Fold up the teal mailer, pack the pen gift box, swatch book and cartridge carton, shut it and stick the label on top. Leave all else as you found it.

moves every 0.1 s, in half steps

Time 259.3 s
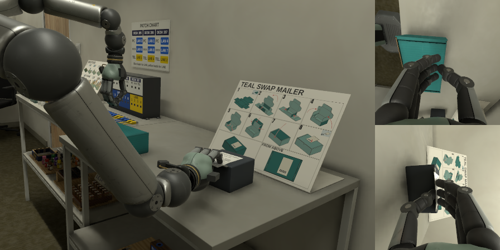C513 R519574453539509592503400508000t500491645i523505647m500505647r477505646e452507362 L433551557498600498571503570000t500509645i523497646m500494647r477497646e361462549

hold
R494480496
R494460496
R494448496
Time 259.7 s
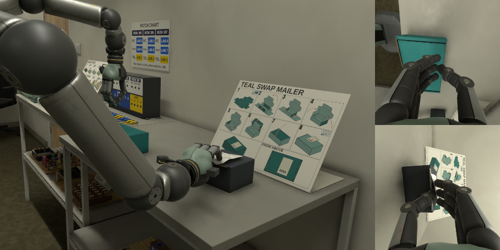C513 R519569453539509592504400508000t500491645i523503646m500505647r477503645e451505360 L433551557498600498571503570000t500509645i523497646m500494647r477497646e361462549

R493442499i500497498
R486452507m500493497
R478458522498500501500i500498499
R456470547497500504500i500499500r500499500
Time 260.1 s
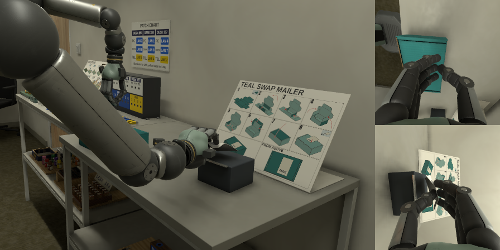C513 R515560456539510591504400509000t500491645i523502645m500505647r477503645e447499354 L433551557498600498571503570000t500509645i523497646m500494647r477497646e361462549

R434480569496498504500
R423484583494498505500
R421486584494500505500e512498514
R420488582494500505500e517496521
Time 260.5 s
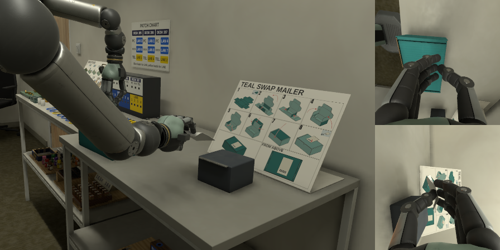C513 R499558473538515591508401513000t500491645i523502646m500505647r477502645e447498353 L433551557498600498571503570000t500509645i523497646m500494647r477497646e361462549

R420488581496500504500
R419490579496500504500
R414494579m500492497
R413494577
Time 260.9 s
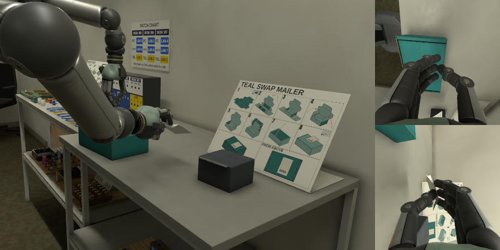C513 R482556490538519591511402516000t500491645i523502646m500505647r477502645e452499360 L433551557498600498571503570000t500509645i523497646m500494647r477497646e361462549

R411498573498500501500e532522564
R411500572
R411500572
R410504570502500499500
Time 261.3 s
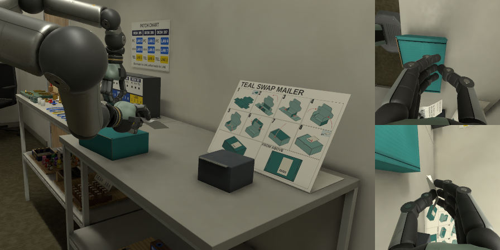C513 R463556506538519590511402516000t500491645i523502646m500505647r477502645e458506374 L433551557498600498571503570000t500509645i523497646m500494647r477497646e361462549

R408502571e518550594
R409502568m500491496e512548599
R408502571e503554604
R410504570e493558602
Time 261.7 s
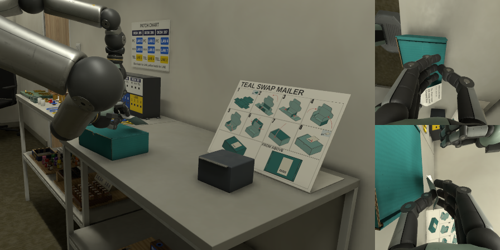C513 R444557521538519591511402516000t500491645i523502646m500505647r477502645e460517395 L433551557498600498571503570000t500509645i523497646m500494647r477497646e361462549

R418502564502500499500e483556596
R435500548e482542576
R455500531
R478500513
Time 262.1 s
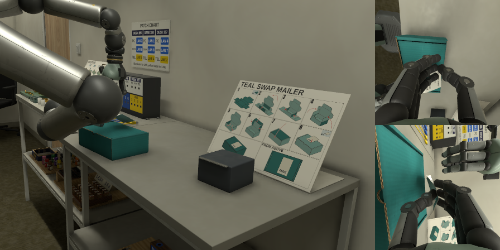C513 R432558530538518591511402515000t500491645i523502646m500505647r477502645e456527412 L433551557498600498571503570000t500509645i523497646m500494647r477497646e361462549

hold
R497498499
hold
R497500499498500501500 L498498496
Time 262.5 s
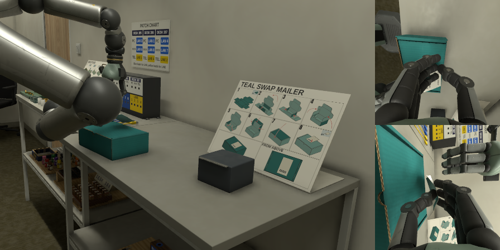C513 R431558531538518591511402515000t500491645i523502646m500505647r477502645e456528413 L433551557498600498571503570000t500509645i523497646m500494647r477497646e361462549

R496514496494500505500 L513502482
R493526495491502509500 L531506464
R494528496491502509500 L544510449
R496524497493500508500 L549514446
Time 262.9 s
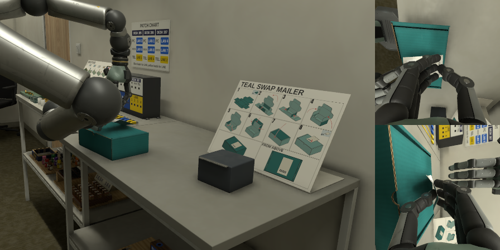C513 R431563530538526589516404521000t500491645i523502646m500505647r477502645e456528412 L440553549497600498571504570000t500509645i523497646m500494647r477498646e367464543

R496512497496500504500 L538530459
L521546474
L506554490
Rt500507497m500490495 L497552499501500497500
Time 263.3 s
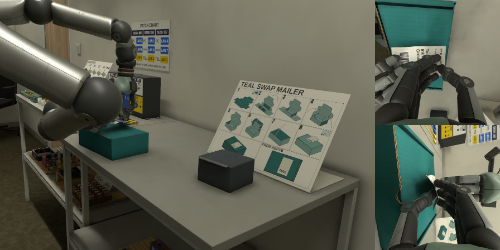C513 R431564530537527589518404522000t500491645i523502646m500505647r477502645e456528412 L445563545497600498571504570000t500509645i523497646m500494647r477498646e374472536

L496538500
L495524498
R497498499 L496516497
L496514500t500494498i500502499m500505498r500502499
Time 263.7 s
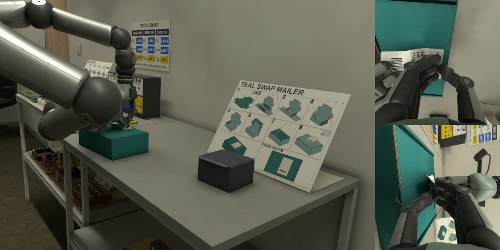C513 R431564530537527589518404522000t500491645i523504646m500504647r477502645e456528412 L445568545498600498571503570000t500509645i523497646m500495647r477498646e374475538

L496510500t500487494i500506497m500509496r500506497
Lt500480489i500510495m500512494r500509495
Li500508496m500513495
Lt500484491i500506498m500514495r500506498
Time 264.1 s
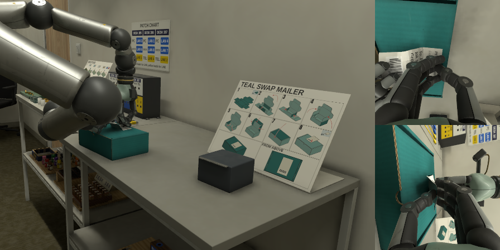C513 R431564530537527589518404522000t500491645i523504647m500504647r477502645e456528412 L445569545499600498571502570000t500505643i523506642m500493646r477506642e374476538

Rt500505498m500494497 Li500501500m500513495r500501500
R497496499t500502499i500499499m500498499 L493510499t500485491
R497494499t500499500i500501500m500501500 L493512499m500514495
R495492498r500501500 L493514499
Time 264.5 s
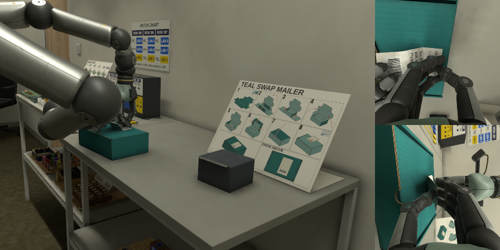C513 R431564530537527589518404522000t500489645i523505647m500505647r477502645e456527412 L445569545499600498571502570000t500505643i523506642m500493646r477506642e374476538

R494492496t500499500i500501500m500501500r500502500 L495516498
R490492494i500501500m500502500
R489492492t500499499i500503499m500504500r500504500e503496501 Lt500490495i500497501m500510497r500498501
R487494493t500496498i500508500m500509500r500509501 Lt500497498i500494503m500506499r500495503
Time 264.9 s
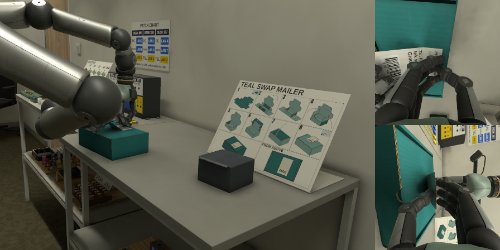C513 R430563529537527589518404522007t500483647i523507646m500507647r477504645e456527412 L445569545499600498571502570000t500505643i523505643m500493646r477505642e374476537

R487494493t500494497i500511500m500511500r500513501 L493516499t500503500i500492503m500503500r500492503
R487496491t500495497r500512501 Lt500499499i500495502m500505499r500495502
R487496493t500498497i500506500m500506500 Lt500491495i500501499m500509498r500501499
R487496493t500502497 Lt500483491i500507497m500512496r500507497
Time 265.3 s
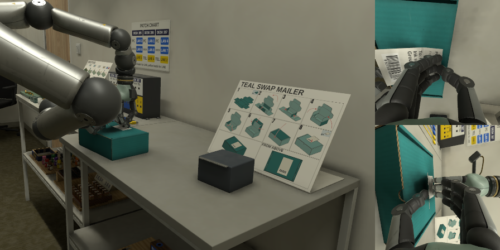C513 R429563528538527589517404522028t500472646i523517647m500517647r477517646e456528412 L445569545499600498571502570000t500506643i523501644m500494646r477501644e374476538

R487496493t500505497
R487498493t500508497
R489498492t500509497 Lt500485492m500514496r500502499
R489496492t500510497
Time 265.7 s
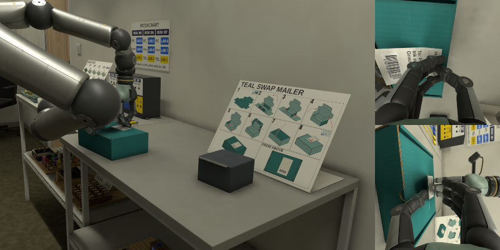C513 R428563527538527589517404522027t500473645i523518647m500518647r477518646e456529412 L445569545498600498571503570000t500504642i523506642m500492646r477506642e374476538

R489496492t500510497 L496516500
Rt500511497
Lm500515495
R491496496t500511496 Lt500489494i500499500m500513496r500499500
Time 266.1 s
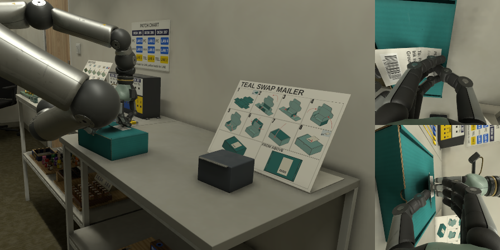C513 R428563527538527589517404522024t500477645i523518647m500518647r477518646e455529412 L445569545498600498571503570000t500503642i523506642m500492646r477507642e374476537

Lt500496497i500496502m500509498r500496502
Lt500502500i500493503m500505499r500492503
Rt500509497 Lt500505501i500492504m500504500r500492504
Lm500503501
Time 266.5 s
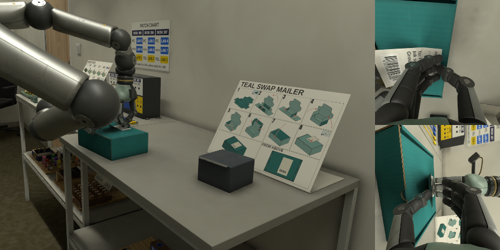C513 R428563527538527589517404522021t500479644i523518647m500518647r477518646e455529412 L445569544498600498571503570000t500507643i523500645m500493645r477500645e374476537

hold
hold
R491498496t500506498 Li500498501
Rt500505498 Lt500497499i500499500m500504500r500499500
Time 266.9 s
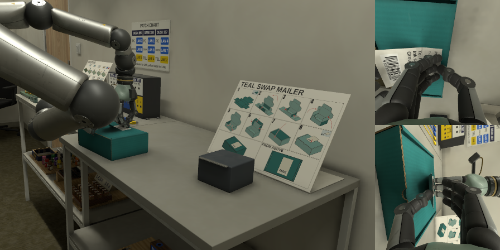C513 R427563526537527589517404522019t500481644i523518647m500518647r477518646e455529412 L445569544498600498571503570000t500509643i523500645m500493646r477499645e374476537

R493496495 Lt500489495i500503498m500508498r500504498
R494496496t500504499 Lt500482491i500507496m500512496r500508496
Rt500504499 Lt500489495i500504498m500509498r500504498
Rt500503499 Lt500497499i500499501m500505500r500499501
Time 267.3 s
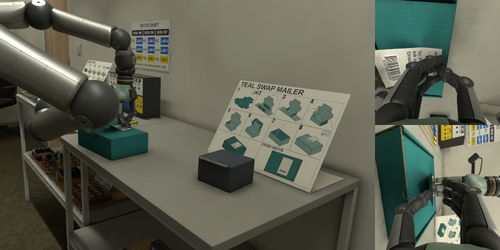C513 R427563526537527589517404522019t500481644i523518647m500518647r477518646e455529412 L445569544498600498571503570000t500504642i523504643m500493646r477505643e374476537

Rt500502499 Lt500505501i500493503m500502501r500493503
Li500494503
Rt500500499
Rt500498501
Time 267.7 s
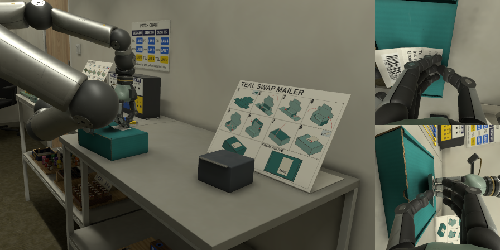C513 R426562525537527589518404522018t500482644i523518647m500518647r477518646e455529411 L445569544498600498571503570000t500509643i523500645m500494645r477499645e374476537

hold
hold
R501500502
R502502504 Lm500501501
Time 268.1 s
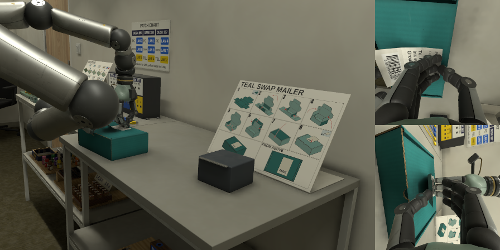C513 R427562526537527589518404522020t500480645i523518647m500518647r477518646e455529411 L445569544498600498571503570000t500509643i523500645m500494645r477499645e374476537

Lt500499500
hold
Lm500502501
hold
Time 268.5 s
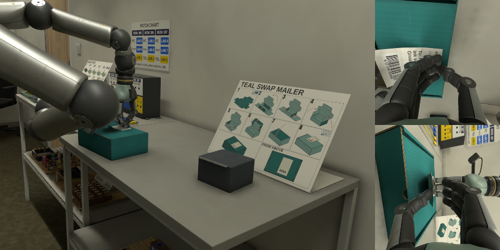C513 R427563526537527589518404522020t500480645i523518647m500518647r477518646e455529411 L445569544498600498571503570000t500509643i523500645m500494645r477499645e374476537

R496498496t500497500i500503500m500503500r500504500
R487496487
R491496473499500503500t500497500i500503500m500503500
R511494459494500505500t500495500i500505500m500505500r500505500e518468460
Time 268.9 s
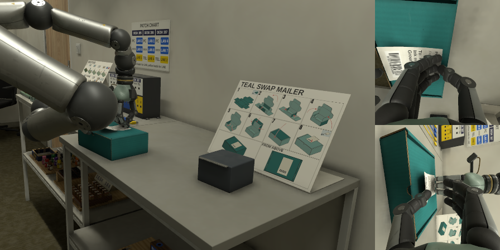C513 R426562522537529589519405523025t500478645i523521647m500521647r477521646e455530409 L445569544498600498571503570000t500509643i523500645m500494645r477499645e374476537

R535490445491500509500t500492500i500507500m500507500r500507500e529436425 L496510502t500498501m500503501
R553488431490498512500t500493500e529410392 L496498502
R564486428487498513500t500498500i500502500m500501500r500501500e519394377 L490494494
R569484436485500514500t500497500i500503500m500503500r500502500e507386385 L474496479500498500500
